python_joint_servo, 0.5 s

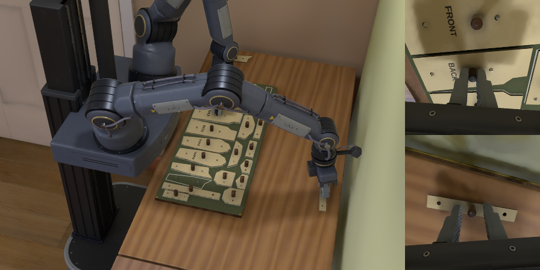R joints -8 70 -4 54 -18 51 -4, 665 -115 23, 14 5 -99, 34 -94 0, 30. L joints -41 44 -40 138 63 20 26, 287 127 34, -3 -18 -98, 98 -19 0, 11. Torso joints 528. Base. Camera 612 -1298 1294, -19 71 -68, 97 26 0
right.servo_j([-0.133, 1.217, -0.068, 0.950, -0.320, 0.893, -0.069])
right.gripper.move(0.030)
left.servo_j([-0.721, 0.771, -0.704, 2.404, 1.107, 0.347, 0.458])
left.gripper.move(0.011)
torso.move(0.528)
base.move(0.000, 0.000, 0.000)

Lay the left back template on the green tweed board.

right.servo_j([-0.134, 1.217, -0.068, 0.949, -0.320, 0.894, -0.068])
right.gripper.move(0.000)
left.servo_j([-0.727, 0.771, -0.709, 2.404, 1.103, 0.352, 0.465])
left.gripper.move(0.030)
